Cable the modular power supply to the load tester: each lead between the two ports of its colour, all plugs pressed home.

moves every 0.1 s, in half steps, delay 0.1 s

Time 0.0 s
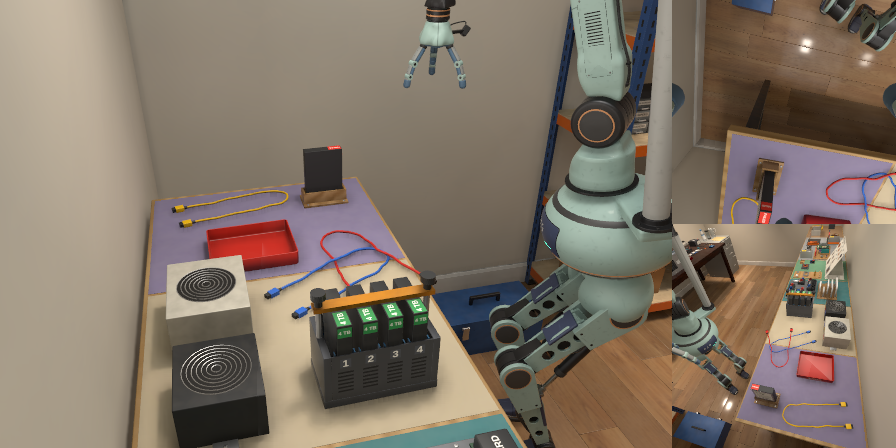C530 R566611636500600500492500400142t500418647i571541647m429541647e633528585

hold
B500501501
B502504502
B504508505
B505513507
B507517510
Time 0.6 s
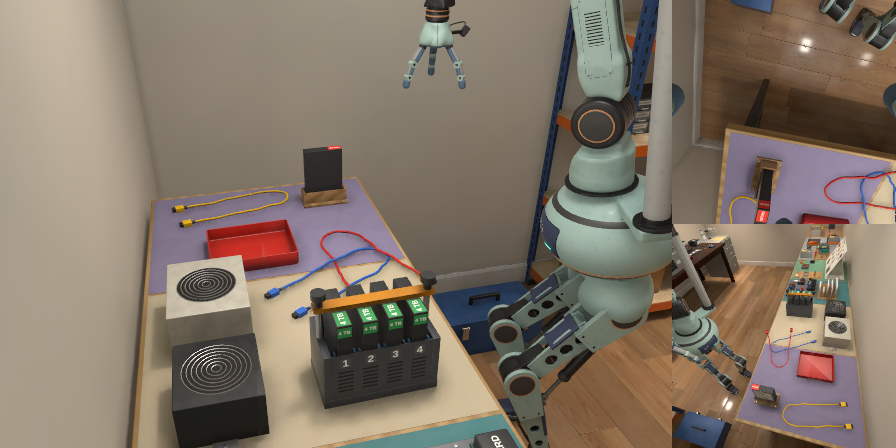C530 R564611633500600499493499400142t500418647i571541647m429541647e631528582

B509521512
B510524514
B511527515
B512530517
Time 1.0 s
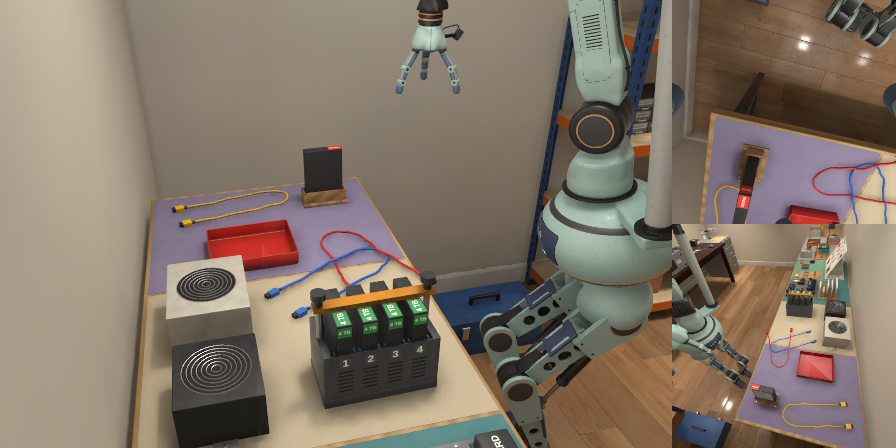C530 R557611620501600500497500400142t500418647i571541647m429541647e626528572

B513533519
B513535520
B514536520
B515537521
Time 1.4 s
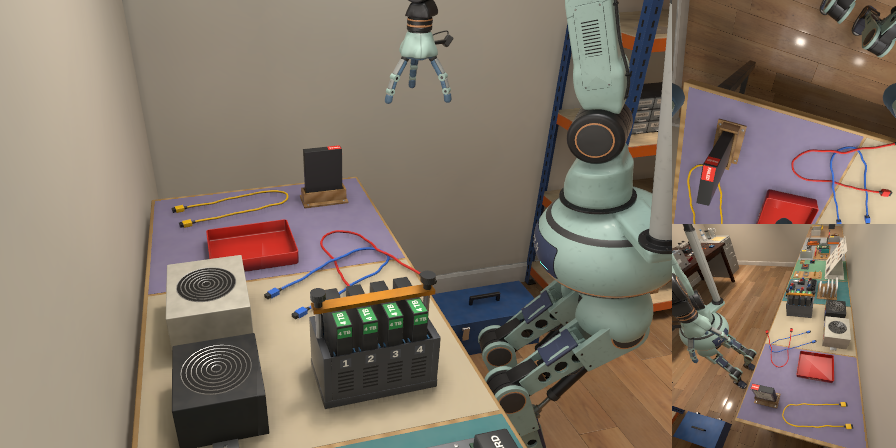C530 R548611601501600500502500400142t500418647i571541647m429541647e619528556

B515537522
B515538522
B515537521
B515537522
